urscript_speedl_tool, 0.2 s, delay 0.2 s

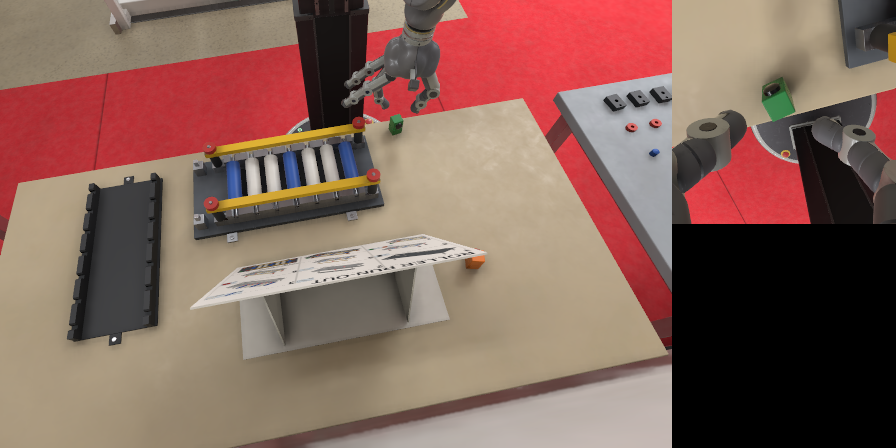R 130 642 635, -7 100 1, -99 -7 12, 50, tips 0 -41 176, 30 124 157, 0 32 178, -30 124 157. Base. Camera 1594, -3 90 44, 100 3 0

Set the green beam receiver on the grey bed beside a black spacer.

speedl(in_tool([-0.002, -0.001, -0.001, 0.00, 0.00, 0.00]), a=5)
rq_move(176)
set_thumb([0.000, 0.000, 0.000])
set_index([0.000, -0.001, -0.006])
set_middle([0.000, 0.006, 0.002])
set_ring([0.000, 0.000, 0.000])
set_base([0.000, 0.000, 0.00])
